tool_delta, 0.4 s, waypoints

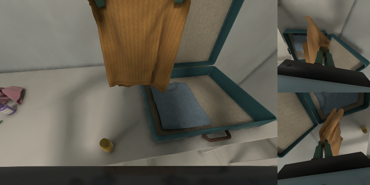R 103 12 334, -24 90 38, -7 37 -93, 7. L -100 18 335, 23 89 38, -8 -37 92, 8. Base. Head 0 49. Camera 502, 0 75 66, 100 0 0

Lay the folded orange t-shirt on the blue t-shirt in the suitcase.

R499500500500500500498 L501500500500500500497 B508431518 E500501
